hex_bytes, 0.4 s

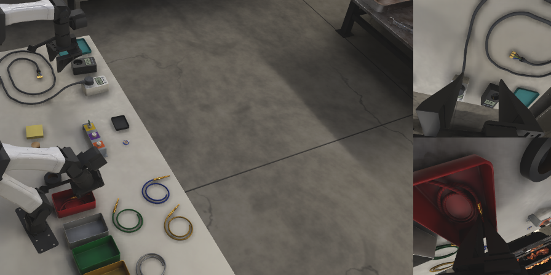R -259 1467 1131, 20 91 35, -43 -24 87, 6. L -446 1358 1682, 1 100 0, -55 1 83, 75. Camera 2286, 8 71 70, 99 -12 0

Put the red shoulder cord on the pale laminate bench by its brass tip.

83A803795815861811FFF800800800800800800000
